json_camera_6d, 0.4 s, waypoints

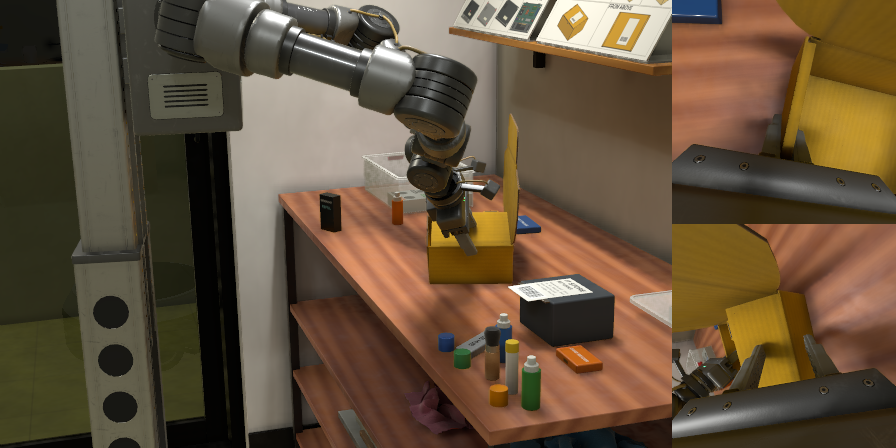R 249 22 1906, 41 60 69, -7 77 -63, 55. L 272 32 2148, 40 89 22, -9 27 -96, 9. Base. Camera 1406, -3 -96 -26
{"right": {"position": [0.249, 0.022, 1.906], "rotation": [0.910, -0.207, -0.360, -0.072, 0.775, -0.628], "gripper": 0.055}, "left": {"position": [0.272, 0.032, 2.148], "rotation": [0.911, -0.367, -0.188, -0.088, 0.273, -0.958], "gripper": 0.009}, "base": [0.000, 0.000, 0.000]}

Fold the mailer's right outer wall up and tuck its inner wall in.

{"right": {"position": [0.249, 0.029, 1.922], "rotation": [0.913, -0.239, -0.330, -0.068, 0.709, -0.702], "gripper": 0.060}, "left": {"position": [0.272, 0.038, 2.147], "rotation": [0.910, -0.370, -0.189, -0.090, 0.270, -0.959], "gripper": 0.004}, "base": [0.000, 0.000, 0.000]}
